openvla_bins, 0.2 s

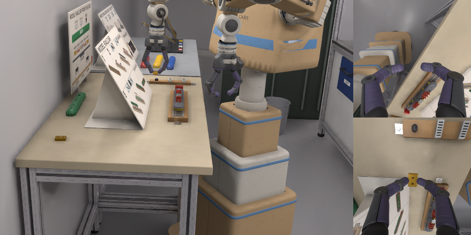R -87 -195 1876, -5 94 34, 100 5 1, 16, tips 0 -15 146, 0 18 146. L 152 -69 1499, -4 94 34, -87 13 -48, 33, tips 0 25 130, 0 -24 131. Base. Camera 548, 4 -94 -34

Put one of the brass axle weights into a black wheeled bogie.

153 139 96 128 128 128 3 128 128 128 128 128 128 128 128 128 128 128 128 67 128 128 128 128 128 128 128 128 128
